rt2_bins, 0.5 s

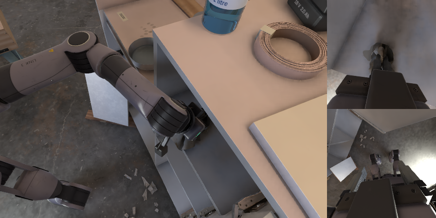R 340 6 1018, 0 0 -100, 0 -100 0, 94. L 565 453 899, 31 49 -81, 84 -54 -1, 8. Camera 536 178 1400, -13 49 -86, 95 31 4

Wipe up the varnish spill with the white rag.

0 128 128 128 128 128 128 0 122 156 128 128 128 128 244
